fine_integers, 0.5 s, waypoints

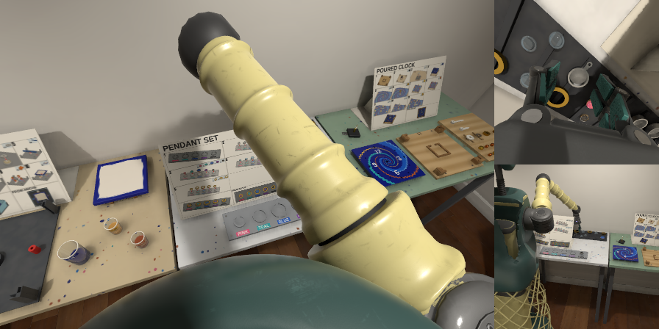R 830 -305 881, -1 0 -100, -40 92 0, 66. Base. Head -16 51. Camera 123 -22 1636, 60 -17 -78, -28 -96 0
82996,-30458,88144,6410,-30625,-19,6629,0,0,0,-2817,8916

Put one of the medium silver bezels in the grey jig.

83093,-30025,87902,5588,-30861,20,6629,3,0,0,-2824,8914
